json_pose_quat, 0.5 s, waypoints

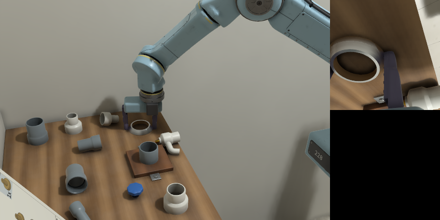R 587 -282 13, 0 -1 -100, -97 25 0, 70. Base. Camera 825 607 625, -25 -81 -52, -95 30 0
{"arm": {"position": [0.587, -0.282, 0.013], "rotation": [0.004, 0.612, -0.791, 0.005], "gripper": 0.070}, "base": [0.000, 0.000, 0.000]}

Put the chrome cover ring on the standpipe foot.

{"arm": {"position": [0.589, -0.259, 0.049], "rotation": [0.004, 0.659, -0.752, 0.005], "gripper": 0.061}}
